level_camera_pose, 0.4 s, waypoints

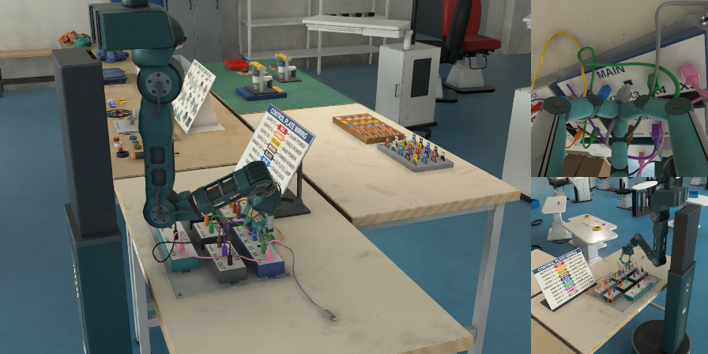R -17 820 1637, -15 95 26, -56 14 -82, 1, tips 0 -10 137, 6 4 135, -7 4 138. Base. Camera 1744, 0 37 93, 100 0 0
R496705659485595526444514418001t500500500i500500500m500500500 B500500500

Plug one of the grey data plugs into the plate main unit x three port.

R496707659485595526444513419000t500505497i498499498m507496495
